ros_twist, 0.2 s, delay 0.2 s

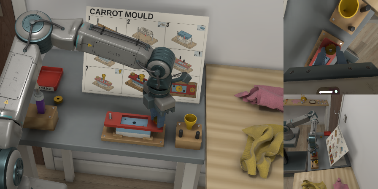R 424 -339 78, 1 -1 -100, -76 -65 0, 27. Base. Camera -459 -434 982, 73 12 -67, 19 -98 3

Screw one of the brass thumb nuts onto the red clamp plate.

twist: {linear: {x: 0.004, y: 0.003, z: 0.000}, angular: {x: -0.01, y: 0.00, z: -0.25}}
gripper: {position: 0.000}
cmd_vel: {linear: {x: 0.000, y: 0.000}, angular: {z: 0.00}}
